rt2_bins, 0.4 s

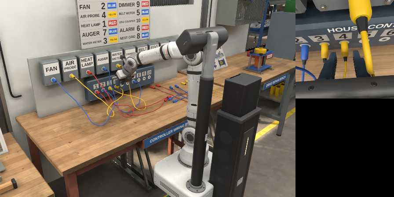R 592 77 118, 64 0 -76, -1 -100 0, 30. Base. Camera -616 932 661, 68 -61 -40, -67 -75 1

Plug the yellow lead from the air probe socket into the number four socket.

0 85 105 172 127 128 126 185 128 128 128
